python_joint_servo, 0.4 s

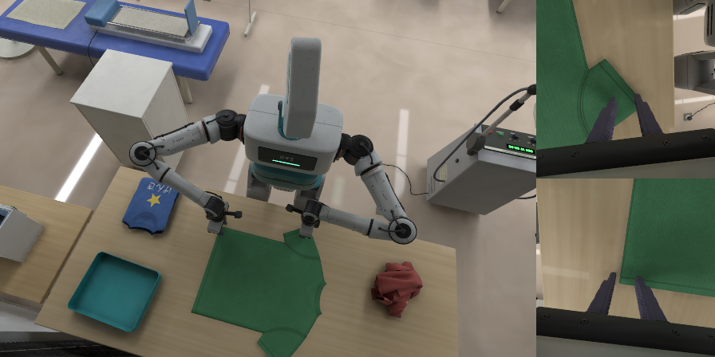R joints 94 55 -119 128 -104 69 -13, 328 -222 807, -1 0 -100, 100 -3 -1, 38. L joints 80 39 -107 136 -112 80 8, 265 128 806, 0 0 -100, -100 3 0, 35. Torso joints 351. Base. Camera 700 32 2100, -45 -8 -89, -21 98 2
right.servo_j([1.645, 0.960, -2.077, 2.239, -1.813, 1.203, -0.224])
right.gripper.move(0.038)
left.servo_j([1.391, 0.681, -1.864, 2.369, -1.963, 1.396, 0.145])
left.gripper.move(0.035)
torso.move(0.351)
base.move(0.000, 0.000, 0.000)

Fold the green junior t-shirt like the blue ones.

right.servo_j([1.593, 0.948, -2.094, 2.211, -1.871, 1.162, -0.215])
right.gripper.move(0.035)
left.servo_j([1.350, 0.672, -1.892, 2.332, -2.016, 1.370, 0.134])
